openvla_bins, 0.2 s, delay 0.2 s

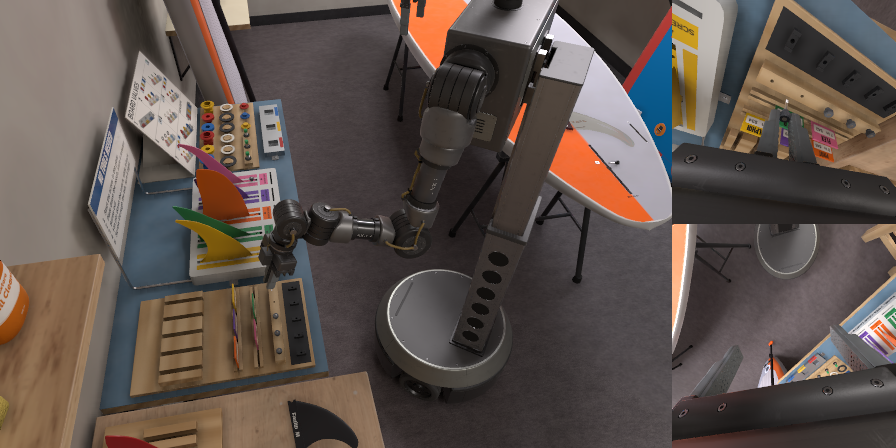R 208 -553 1335, 1 69 73, -46 65 -60, 110. L -172 148 1265, -31 76 57, 45 64 -62, 13. Base. Camera 1105, -1 -68 -73

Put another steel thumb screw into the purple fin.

128 128 128 128 128 128 255 119 100 155 128 128 128 0 128 128 128
